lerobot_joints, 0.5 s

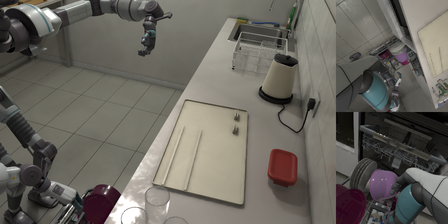R joints 63 61 -72 118 18 -44 73, 574 -192 600, -2 21 -98, 99 13 0, 50, tips 21 23 153, 30 93 155, 6 93 154. L joints 90 93 -51 105 143 -77 109, 588 413 1140, 16 -99 0, -1 0 100, 29, tips 22 -34 153, 30 -82 155, 6 -83 154. Torso joints 379. Base. Camera 1258 -817 1699, -32 77 -56, 90 42 7
{"right_j1.pos": 62.9, "right_j2.pos": 61.2, "right_j3.pos": -72.4, "right_j4.pos": 118.0, "right_j5.pos": 17.6, "right_j6.pos": -44.3, "right_j7.pos": 73.1, "right_grip.pos": 42, "right_thumb_x.pos": 21.2, "right_thumb_y.pos": 23.2, "right_thumb_z.pos": 153.2, "right_index_x.pos": 30.2, "right_index_y.pos": 93.3, "right_index_z.pos": 154.8, "right_middle_x.pos": 5.8, "right_middle_y.pos": 93.1, "right_middle_z.pos": 154.4, "left_j1.pos": 89.6, "left_j2.pos": 93.2, "left_j3.pos": -50.7, "left_j4.pos": 105.2, "left_j5.pos": 143.2, "left_j6.pos": -76.7, "left_j7.pos": 108.9, "left_grip.pos": 24, "left_thumb_x.pos": 21.5, "left_thumb_y.pos": -33.5, "left_thumb_z.pos": 152.9, "left_index_x.pos": 29.8, "left_index_y.pos": -82.5, "left_index_z.pos": 154.8, "left_middle_x.pos": 6.0, "left_middle_y.pos": -82.5, "left_middle_z.pos": 154.4, "t1.pos": 379.2, "forward.pos": 0.0, "left.pos": 0.0, "turn_left.pos": 0.0}

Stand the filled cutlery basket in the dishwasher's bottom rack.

{"right_j1.pos": 68.3, "right_j2.pos": 69.0, "right_j3.pos": -70.3, "right_j4.pos": 131.7, "right_j5.pos": 26.0, "right_j6.pos": -51.9, "right_j7.pos": 72.4, "right_grip.pos": 50, "right_thumb_x.pos": 21.2, "right_thumb_y.pos": 17.6, "right_thumb_z.pos": 153.2, "right_index_x.pos": 30.2, "right_index_y.pos": 97.7, "right_index_z.pos": 154.7, "right_middle_x.pos": 5.8, "right_middle_y.pos": 98.0, "right_middle_z.pos": 154.3, "left_j1.pos": 89.7, "left_j2.pos": 93.2, "left_j3.pos": -50.7, "left_j4.pos": 105.3, "left_j5.pos": 143.2, "left_j6.pos": -76.7, "left_j7.pos": 109.0, "left_grip.pos": 24, "left_thumb_x.pos": 21.7, "left_thumb_y.pos": -33.7, "left_thumb_z.pos": 153.0, "left_index_x.pos": 29.7, "left_index_y.pos": -82.0, "left_index_z.pos": 154.9, "left_middle_x.pos": 6.0, "left_middle_y.pos": -82.1, "left_middle_z.pos": 154.3, "t1.pos": 378.6, "forward.pos": -0.1, "left.pos": -0.1, "turn_left.pos": 0.0}
